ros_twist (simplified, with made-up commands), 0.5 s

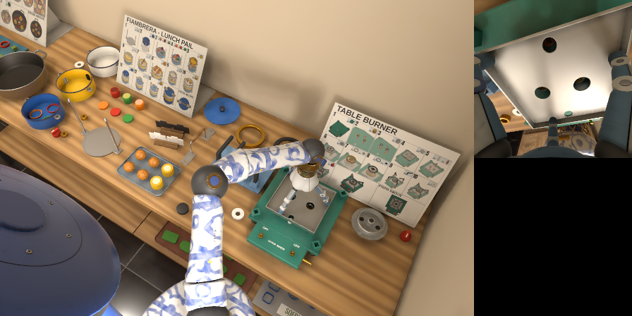R 590 -19 943, -3 -1 -100, -73 -68 3, 142, tips 0 -94 134, 82 46 140, -81 47 141. Base. Camera -85 -157 2079, 50 29 -81, 50 -86 1

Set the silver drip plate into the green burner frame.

twist: {linear: {x: 0.000, y: -0.001, z: -0.008}, angular: {x: 0.00, y: 0.01, z: 0.02}}
gripper: {position: 0.142}
thumb: {thumb_x: 0.000, thumb_y: 0.000, thumb_z: 0.000}
index: {index_x: 0.000, index_y: 0.000, index_z: 0.000}
middle: {middle_x: 0.000, middle_y: 0.000, middle_z: 0.000}
cmd_vel: {linear: {x: 0.000, y: 0.000}, angular: {z: 0.000}}
